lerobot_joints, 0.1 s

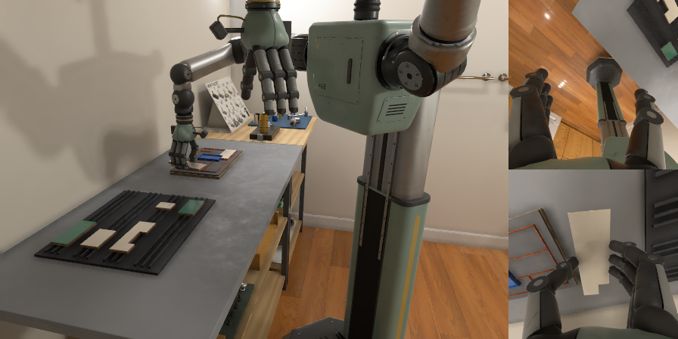R joints 92 79 -107 107 -75 -3 78, 427 -460 87, 1 2 -100, 77 64 2, 45, tips 0 -32 145, 23 31 147, 0 31 147, -23 31 147. L joints 156 33 -129 115 -72 48 -109, 442 199 423, 0 0 -100, 0 -100 0, 126, tips 0 76 145, 23 -74 147, 0 -74 147, -23 -74 147. Torso joints 818. Base. Camera 742 821 537, -39 -85 -35, -91 41 0
{"right_j1.pos": 92.4, "right_j2.pos": 78.6, "right_j3.pos": -106.6, "right_j4.pos": 106.7, "right_j5.pos": -75.1, "right_j6.pos": -3.1, "right_j7.pos": 77.7, "right_grip.pos": 36, "right_thumb_x.pos": 0.0, "right_thumb_y.pos": -31.5, "right_thumb_z.pos": 144.7, "right_index_x.pos": 23.0, "right_index_y.pos": 31.4, "right_index_z.pos": 146.7, "right_middle_x.pos": 0.0, "right_middle_y.pos": 31.4, "right_middle_z.pos": 146.7, "right_ring_x.pos": -23.0, "right_ring_y.pos": 31.3, "right_ring_z.pos": 146.7, "left_j1.pos": 155.6, "left_j2.pos": 32.9, "left_j3.pos": -129.0, "left_j4.pos": 114.6, "left_j5.pos": -72.0, "left_j6.pos": 48.3, "left_j7.pos": -109.5, "left_grip.pos": 100, "left_thumb_x.pos": 0.0, "left_thumb_y.pos": 75.7, "left_thumb_z.pos": 144.9, "left_index_x.pos": 23.0, "left_index_y.pos": -74.0, "left_index_z.pos": 146.6, "left_middle_x.pos": 0.0, "left_middle_y.pos": -74.0, "left_middle_z.pos": 146.6, "left_ring_x.pos": -23.0, "left_ring_y.pos": -74.0, "left_ring_z.pos": 146.6, "t1.pos": 818.4, "forward.pos": 0.0, "left.pos": 0.0, "turn_left.pos": 0.0}

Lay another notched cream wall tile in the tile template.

{"right_j1.pos": 92.7, "right_j2.pos": 85.0, "right_j3.pos": -106.7, "right_j4.pos": 109.8, "right_j5.pos": -75.7, "right_j6.pos": -4.3, "right_j7.pos": 94.3, "right_grip.pos": 24, "right_thumb_x.pos": 0.0, "right_thumb_y.pos": -19.5, "right_thumb_z.pos": 141.7, "right_index_x.pos": 23.0, "right_index_y.pos": 24.3, "right_index_z.pos": 145.5, "right_middle_x.pos": 0.0, "right_middle_y.pos": 24.3, "right_middle_z.pos": 145.6, "right_ring_x.pos": -23.0, "right_ring_y.pos": 24.3, "right_ring_z.pos": 145.6, "left_j1.pos": 155.6, "left_j2.pos": 32.9, "left_j3.pos": -129.0, "left_j4.pos": 114.6, "left_j5.pos": -72.0, "left_j6.pos": 48.3, "left_j7.pos": -109.5, "left_grip.pos": 100, "left_thumb_x.pos": 0.0, "left_thumb_y.pos": 75.7, "left_thumb_z.pos": 144.9, "left_index_x.pos": 23.0, "left_index_y.pos": -74.0, "left_index_z.pos": 146.6, "left_middle_x.pos": 0.0, "left_middle_y.pos": -74.0, "left_middle_z.pos": 146.6, "left_ring_x.pos": -23.0, "left_ring_y.pos": -74.0, "left_ring_z.pos": 146.6, "t1.pos": 818.4, "forward.pos": 0.1, "left.pos": 0.0, "turn_left.pos": 0.0}
